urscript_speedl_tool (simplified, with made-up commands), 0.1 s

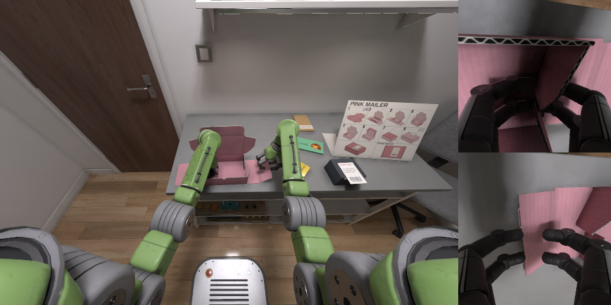R 189 646 449, -16 99 -1, -99 -16 -5, 24, tips 19 -22 132, 18 18 131, -18 18 130, -18 -21 132. L -119 683 431, -16 99 1, -99 -16 -6, 0, tips 18 12 129, 18 -5 128, -18 -9 130, -18 9 130. Base. Head 0 50. Camera 684, 0 77 64, 100 0 0

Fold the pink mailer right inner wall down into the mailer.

right: speedl(in_tool([0.001, 0.045, -0.021, 0.00, 0.00, 0.00]), a=5)
right: rq_move(232)
right: set_thumb([0.000, 0.000, 0.000])
right: set_index([0.000, -0.015, -0.005])
right: set_middle([0.000, -0.015, -0.005])
right: set_ring([0.000, 0.000, 0.000])
left: speedl(in_tool([0.000, 0.000, 0.000, 0.00, 0.00, 0.00]), a=5)
left: rq_move(255)
left: set_thumb([0.000, 0.000, 0.000])
left: set_index([0.000, 0.000, 0.000])
left: set_middle([0.000, 0.000, 0.000])
left: set_ring([0.000, 0.000, 0.000])
set_base([0.000, 0.000, 0.00])
set_head([0.00, 0.00])
